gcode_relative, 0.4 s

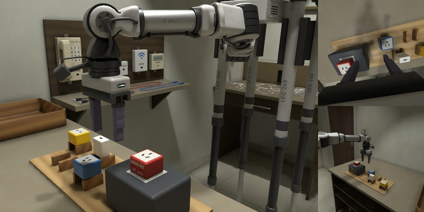R 888 114 162, 0 0 -100, 6 -100 0, 70. Camera 1162 596 368, -63 -73 -27, -75 66 1

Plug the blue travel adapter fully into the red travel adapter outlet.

G91 G1 X19.5 Y-57.0 Z-34.4 A0.0 B0.0 C0.0 S74.6
